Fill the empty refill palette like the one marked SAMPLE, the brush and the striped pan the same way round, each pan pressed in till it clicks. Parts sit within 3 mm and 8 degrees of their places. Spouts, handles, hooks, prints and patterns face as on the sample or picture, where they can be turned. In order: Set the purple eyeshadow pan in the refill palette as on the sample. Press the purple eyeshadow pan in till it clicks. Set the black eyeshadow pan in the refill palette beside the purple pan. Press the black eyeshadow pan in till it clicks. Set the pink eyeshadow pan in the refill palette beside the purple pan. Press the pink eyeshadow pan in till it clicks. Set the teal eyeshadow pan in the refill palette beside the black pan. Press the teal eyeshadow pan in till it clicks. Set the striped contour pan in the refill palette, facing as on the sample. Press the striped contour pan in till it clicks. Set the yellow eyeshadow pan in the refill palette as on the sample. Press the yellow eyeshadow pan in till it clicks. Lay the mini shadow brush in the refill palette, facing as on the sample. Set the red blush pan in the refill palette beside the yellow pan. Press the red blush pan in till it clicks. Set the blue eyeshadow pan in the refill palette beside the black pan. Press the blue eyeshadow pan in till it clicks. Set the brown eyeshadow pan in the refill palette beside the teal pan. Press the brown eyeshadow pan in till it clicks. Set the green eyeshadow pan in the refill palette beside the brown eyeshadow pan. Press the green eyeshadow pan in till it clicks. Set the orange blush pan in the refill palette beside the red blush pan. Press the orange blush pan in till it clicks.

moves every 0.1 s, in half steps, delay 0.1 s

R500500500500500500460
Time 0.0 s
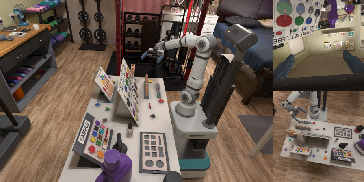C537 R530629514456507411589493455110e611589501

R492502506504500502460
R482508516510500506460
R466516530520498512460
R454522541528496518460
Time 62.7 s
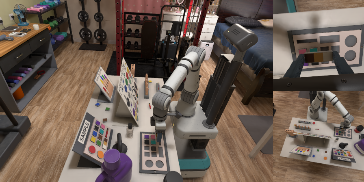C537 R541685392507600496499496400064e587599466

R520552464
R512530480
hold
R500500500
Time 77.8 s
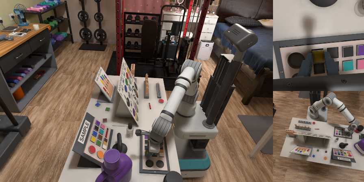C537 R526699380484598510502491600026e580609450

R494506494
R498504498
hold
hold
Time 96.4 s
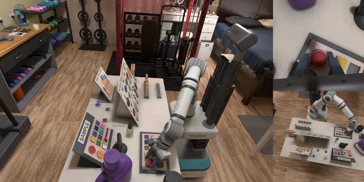C537 R526699366461591486452493588040e586607451

R500502494
R500502496
hold
hold
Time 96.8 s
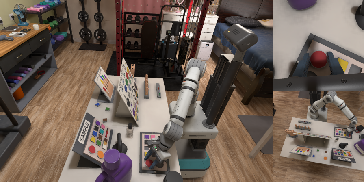C537 R526700366461591486452493588040e586607450

R500502496500500500510
R500502496500500500507
R500502498
R500500500
R500492504
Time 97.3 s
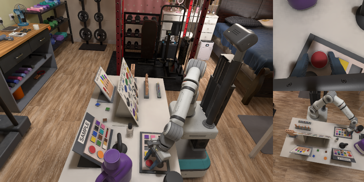C537 R526700365460591486452492588047e586607450

R496482510
R484482528
R475490544
R478502536
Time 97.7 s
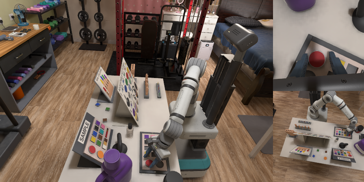C537 R525697368460591486452493588047e586606452

R492510514
R500518500
R500518500
R500522500
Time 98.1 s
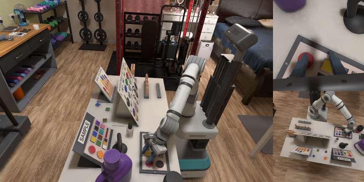C537 R522698372460591486452493588047e586605454

R500526500
hold
hold
hold
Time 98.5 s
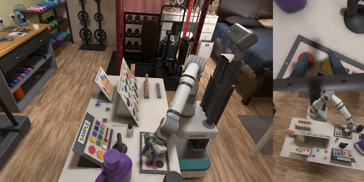C537 R523699372460590484452495588046e586604455

R498528500
R498530500
R498532500
hold
R498532500
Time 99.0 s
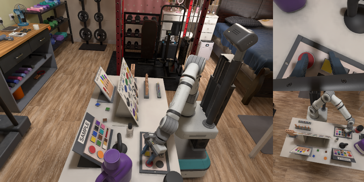C537 R523699373460590483452495588046e586604455

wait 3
R498526500e494504484
R498516500e494494484
R498504500e494484484
R500488500e496474488
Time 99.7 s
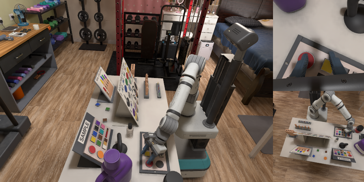C537 R522699373461591484452495588046e585603454

R500470500e498464492
R500452500e500456498
R500446500e500454502
R500448500e500454502
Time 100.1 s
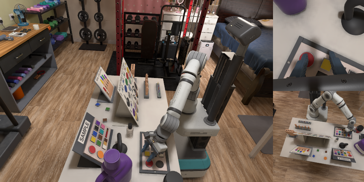C537 R522692373461591486452493588047e585594453

R500452500e500454500
R500452500e500454500
R500454500e500456500
R500458500e500458500
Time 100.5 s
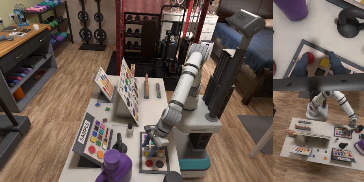C537 R522683372461591486452493588047e585587453

R500458500e500458500
R500460500e500458500
R500458500e500458500
R500460500e500458500
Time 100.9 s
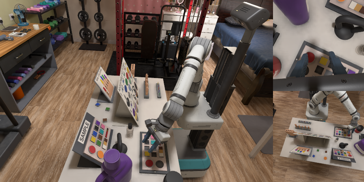C537 R522673372460591486452493588047e585576453

R500458500e500456500
R500458500e500456500
R500458500e500456500
R500456500e500456500
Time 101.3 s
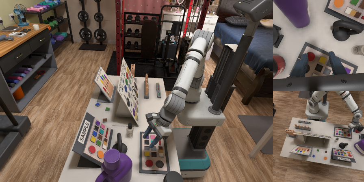C537 R522665372460591486452493588047e585569453

R500456500e500456500
R500454500e500456500
R500458500e500456500
R500456500e500456500
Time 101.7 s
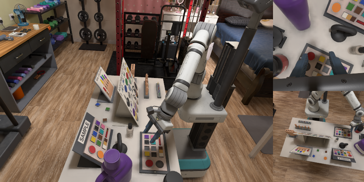C537 R522655372460591486452493588047e585558453

R500456500e500456500
R500456500e500456502
R500456500e500456500
R500456502e500456502
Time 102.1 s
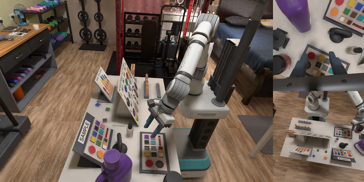C537 R522646372460591486452493588047e585549453

R500456500e500456500
R500458500e500456500
R500458500e500456500
R500456500e500456500
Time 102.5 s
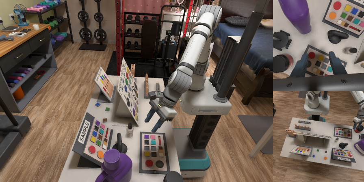C537 R522638372460591486452493588047e585542453

R500456500e500456500
R500460500e500456500
R500468500e498458498
R500474500e498466498
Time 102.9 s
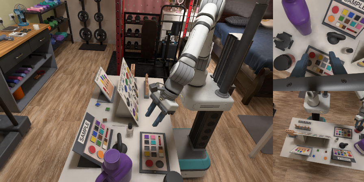C537 R522629372460591486452493588047e585533453

R500484500e500480498
hold
hold
hold
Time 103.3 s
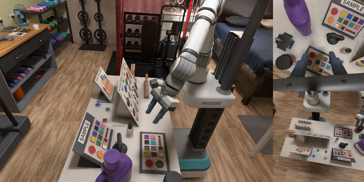C537 R522626372461591486452493588047e585528453

hold
hold
R488500510500506500487
R472502522500514498500
R450508535500522498500
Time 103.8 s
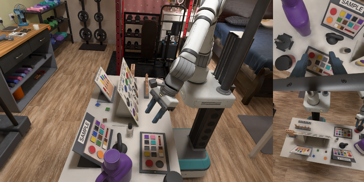C537 R521626374460591487455493589044e584529453

R435512543500530498500
R419518549498540498500
R407522553498548498500
R401528555500552498500
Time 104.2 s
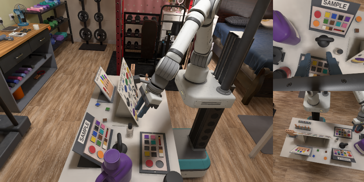C537 R507629383460592496477494597034e578531453

R401530553500552500500
R405532555500554500500
R409534557498556498500
R413538557498556498500
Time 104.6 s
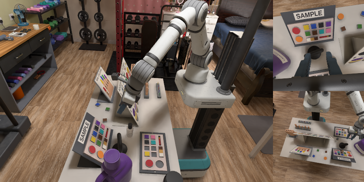C537 R484636396463592512520495598034e563541449

R417540559498556500500
R423542561498556500500
R429544565498556500500
R435546567498554500500
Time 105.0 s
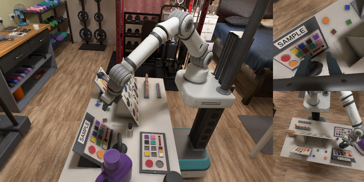C537 R470644406471593523553496585034e553550449

R441548571498554500500
R447550575498556500500
R451554579498556500500
R459556581498556502500
